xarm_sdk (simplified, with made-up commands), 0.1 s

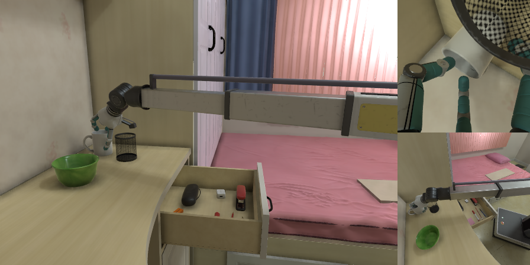R 1107 480 865, 75 9 -65, -33 91 -25, 65, tips 0 -23 147, 66 38 147, -19 11 147. Camera -18 810 1147, 78 -57 -25, -58 -81 0
arm.set_servo_cartesian([1107.0, 479.9, 865.0, -158.9, 45.4, -144.4])
arm.set_gripper_position(389)
arm.move_thumb(0.0, -23.2, 146.9)
arm.move_index(65.7, 38.0, 147.2)
arm.move_middle(-19.5, 11.3, 146.8)

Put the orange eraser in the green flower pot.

arm.set_servo_cartesian([1105.3, 479.3, 871.2, -159.3, 48.0, -144.2])
arm.set_gripper_position(393)
arm.move_index(66.0, 38.2, 147.0)
arm.move_middle(-19.4, 11.3, 147.0)
